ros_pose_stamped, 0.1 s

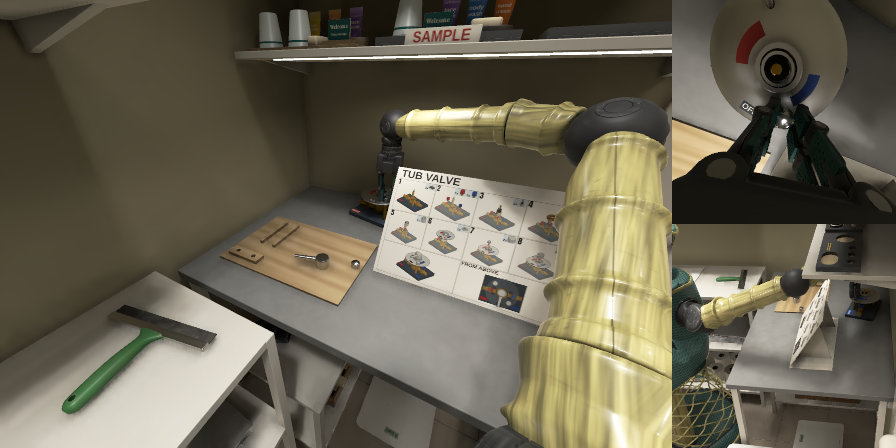R 749 -617 120, 0 0 -100, -77 -64 0, 21. Base. Head -30 31. Camera 128 -47 496, 74 -43 -52, -51 -86 0
pose: {position: {x: 0.7490, y: -0.6166, z: 0.1200}, orientation: {x: 0.906, y: -0.423, z: 0.000, w: 0.001}}
gripper: {position: 0.0207}
base: {forward: 0.0000, left: 0.0000, turn_left: 0.000}
head: {pan: -0.530, tilt: 0.541}

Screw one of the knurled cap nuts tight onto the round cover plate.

pose: {position: {x: 0.7490, y: -0.6160, z: 0.1203}, orientation: {x: 0.906, y: -0.423, z: 0.000, w: 0.001}}
gripper: {position: 0.0357}
